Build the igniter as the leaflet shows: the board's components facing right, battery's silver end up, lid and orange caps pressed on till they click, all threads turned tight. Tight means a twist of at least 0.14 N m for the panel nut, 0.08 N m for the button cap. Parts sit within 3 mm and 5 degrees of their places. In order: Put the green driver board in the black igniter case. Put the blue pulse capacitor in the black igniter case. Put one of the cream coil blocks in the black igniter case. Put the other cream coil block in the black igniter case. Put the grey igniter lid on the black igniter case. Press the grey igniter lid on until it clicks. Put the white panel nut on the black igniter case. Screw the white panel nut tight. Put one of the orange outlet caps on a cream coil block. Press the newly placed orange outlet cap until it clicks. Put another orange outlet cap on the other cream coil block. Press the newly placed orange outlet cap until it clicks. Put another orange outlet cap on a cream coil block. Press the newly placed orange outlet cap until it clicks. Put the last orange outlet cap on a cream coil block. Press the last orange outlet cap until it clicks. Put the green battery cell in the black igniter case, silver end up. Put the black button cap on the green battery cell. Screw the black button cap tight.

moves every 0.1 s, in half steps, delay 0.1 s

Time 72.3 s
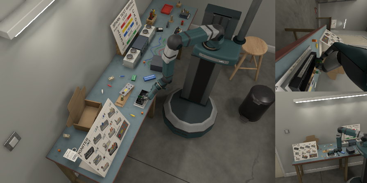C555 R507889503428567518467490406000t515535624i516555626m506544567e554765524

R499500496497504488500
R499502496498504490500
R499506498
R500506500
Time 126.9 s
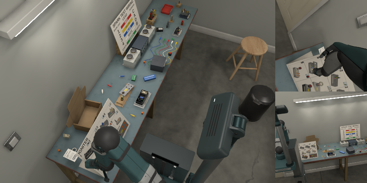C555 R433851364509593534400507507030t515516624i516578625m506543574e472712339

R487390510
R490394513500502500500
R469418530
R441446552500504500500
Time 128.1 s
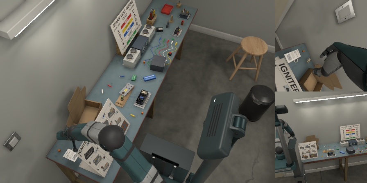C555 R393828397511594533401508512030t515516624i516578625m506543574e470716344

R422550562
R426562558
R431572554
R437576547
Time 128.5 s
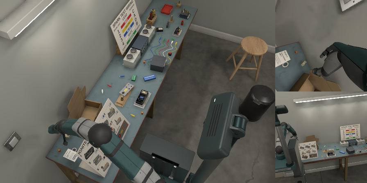C555 R377840410512594533401508513030t515516624i516578625m506543574e457733353

R447568541502500504500
R459552532
R476530516
R493512503501500502500
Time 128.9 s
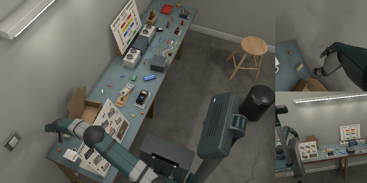C555 R368851416512594533401508513030t515516624i516578625m506543574e450747358

hold
hold
R500528504
R499558507
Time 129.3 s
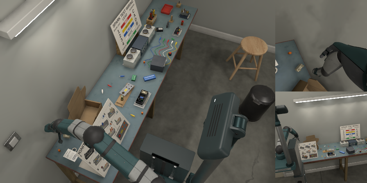C555 R368853417511594533401507513030t515516624i516578625m506543574e450749358

R498584512503500501500
R497596514
R500596515
R500588515503502501500
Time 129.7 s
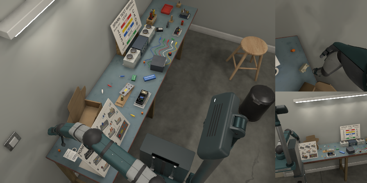C555 R368873420511593534401507514030t515516624i516578625m506543574e446764362

R503570518
R506550519501502502500
R505528511
R502510504
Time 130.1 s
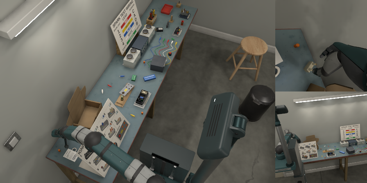C555 R368884423511593535401507515030t515516624i516578625m506543574e446775364

hold
R500498500500500500500
R501502502
R504514509500502500500
R506528515
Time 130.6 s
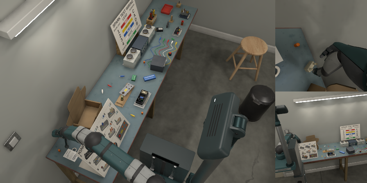C555 R368884423511593535401506515030t515516624i516578625m506543574e446777364

R505534517500502500500
R505532517
R504528516501502502500
R505524513
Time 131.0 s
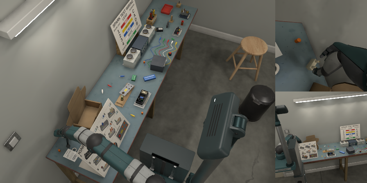C555 R369891427512593535402507517030t515516624i516578625m506543574e447785366

R503516507
R501506502500500500500
hold
R500498500
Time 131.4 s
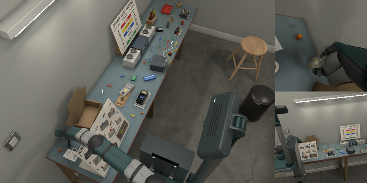C555 R370894428512593535402506518030t515516624i516578625m506543574e447788366

Rt500506500i499495500
hold
Rt500506500i500496500
Rt500505500i500496500
Rt500504500i500496500
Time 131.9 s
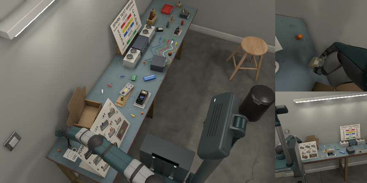C555 R370894428512593535402506518022t515522624i515574625m506543574e447788366

Rt500504500i500496500
Rt500502500i500498500
Rt500506499i501494499m500500497
hold
Rt500508499i501492499m500500497
Rm500500497
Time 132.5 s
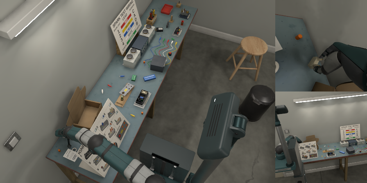C555 R370894428512593535402506518019t515524625i515572625m506543571e447788366

Rm500500497
Rt501507498m500500497
R500496500
R499488498m500500497
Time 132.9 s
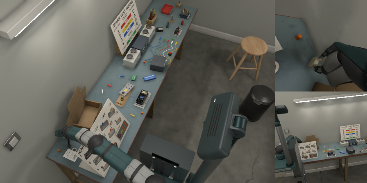C555 R370894428512593535402506518019t515524624i515572626m506543568e447787366

R498482496
R499480492
R499482492500498500500m500501498
hold
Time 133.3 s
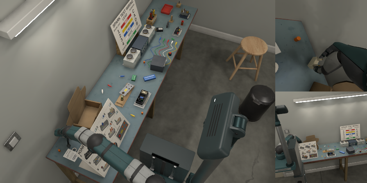C555 R370890427512593535402506517019t515524624i515572626m506544565e447783366

hold
hold
R498476490
R496454480500498500500
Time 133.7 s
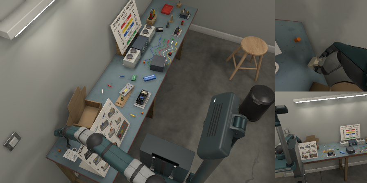C555 R369888426512593535402506517019t515524624i515572626m506544564e447780365

R497438476500496500500
R502434473
R513420473
R524408473
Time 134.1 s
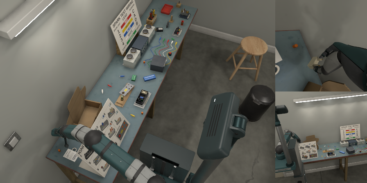C555 R370874421511593535401506515019t515524624i515572626m506544564e447764363

R530400473
R533398474499500498500
R533398474
R533396474
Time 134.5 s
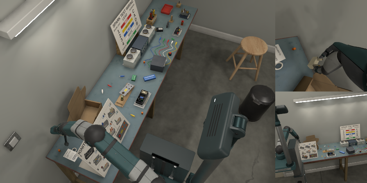C555 R376852415510593535401506514019t515524624i515572626m506544564e453742358

R533396474
R534398473
R537400470
R544406465497500499500
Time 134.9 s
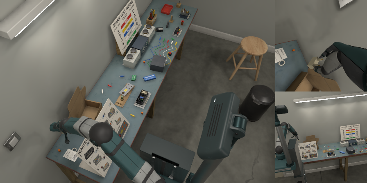C555 R384831409510593535401505514019t515524624i515572626m506544564e463724350

R555420454
R566436445
R576460437
R581480433
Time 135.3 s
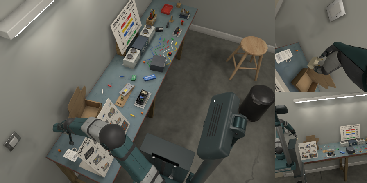C555 R397817397510593535401505514019t515524624i515572626m506544564e477710340

R584492431497500499500
R586498431
R585500429497498499500
R584502429
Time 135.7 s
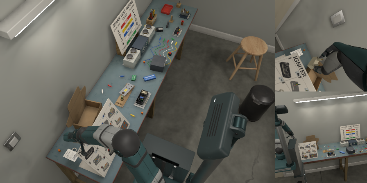C555 R415816382509594534401505513019t515524624i515572626m506544564e490701330

R582514430
R576532437497498499500
R556560451
R533586469
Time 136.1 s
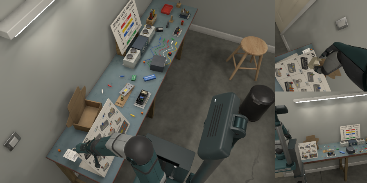C555 R431823369509594534401505512019t515524624i515572626m506544564e497699325

R514602486
R507604495499500498500
R507590495
R509568494
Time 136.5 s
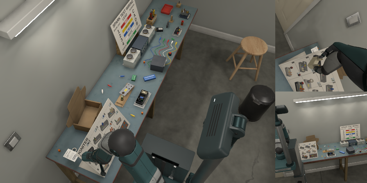C555 R433844367510594533401506512019t515524624i515572626m506544564e479707336

R507536495
R503512497
hold
hold
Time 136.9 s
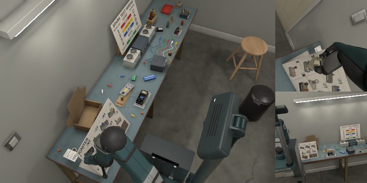C555 R434849367509594533401506512019t515524624i515572626m506544564e475711339

hold
B494500502
B483500505
B470500509
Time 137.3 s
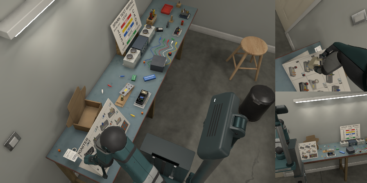C555 R435849368509594533401506511019t515524624i515572626m506544564e476710342

B458500512
B449499516
B442499518
B437499518
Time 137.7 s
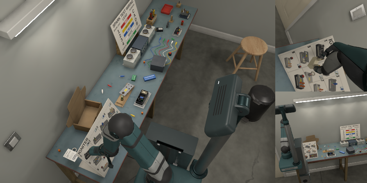C555 R441849384508594533400506507019t515524624i515572626m506544564e483710359

B434499519
B435499520
B438499519
B444499517
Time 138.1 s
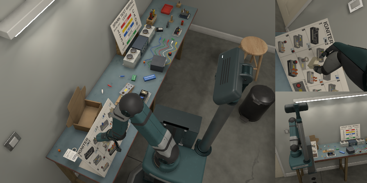C555 R449849405506594534400506501019t515524624i515572626m506544564e492710382

B452499514
B462499510
B473500507
B486500503
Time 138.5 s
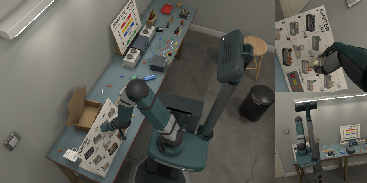C555 R453849418505594534400506498019t515524624i515572626m506544564e497710396

B493500498
B488500489
B476500477
B463501465
